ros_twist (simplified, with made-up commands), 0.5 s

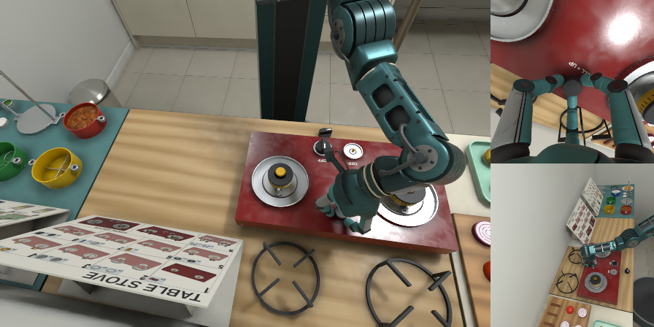R 609 11 79, 0 0 -100, 14 99 0, 31, tips 0 -25 152, 21 12 152, -20 11 151. Base. Camera 789 -173 654, -50 -4 -87, 7 99 -8

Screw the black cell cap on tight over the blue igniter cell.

twist: {linear: {x: -0.002, y: 0.001, z: 0.001}, angular: {x: 0.01, y: 0.01, z: 1.78}}
gripper: {position: 0.030}
thumb: {thumb_x: 0.000, thumb_y: 0.000, thumb_z: 0.000}
index: {index_x: 0.000, index_y: 0.000, index_z: 0.000}
middle: {middle_x: 0.000, middle_y: 0.000, middle_z: 0.000}
cmd_vel: {linear: {x: 0.000, y: 0.000}, angular: {z: 0.000}}
